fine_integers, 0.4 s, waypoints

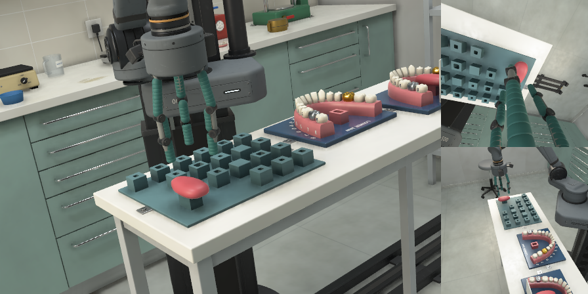R 530 -26 82, -7 0 -100, 100 -1 -7, 68. Base. Camera 1458 -62 390, -94 9 -32, 14 98 -14
52952,-2637,8190,-22019,-21719,744,6773,0,0,0

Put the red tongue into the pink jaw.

53489,-3118,5390,-22362,-22065,123,7175,-5,15,8
